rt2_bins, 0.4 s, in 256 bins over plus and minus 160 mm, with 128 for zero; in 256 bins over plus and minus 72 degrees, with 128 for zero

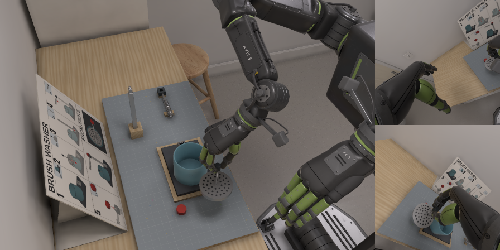R 476 -38 221, 4 0 -100, 100 -8 4, 8, tips 16 37 124, 24 59 125, 6 60 125, -10 43 56, -22 42 51. L 422 200 400, 0 0 -100, -100 0 0, 96, tips 15 12 123, 21 -106 124, 4 -106 125, -13 -107 122, -28 -104 102. Camera 768 460 1010, -26 -61 -75, -93 38 0

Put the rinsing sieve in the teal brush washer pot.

0 138 61 139 128 128 128 255 128 128 128 128 128 128 128 128 128 128 128 128 128 128 128 128 127 128 128 128 128 0 128 128 128 128 128 128 128 128 128 128 128 128 128 128 128
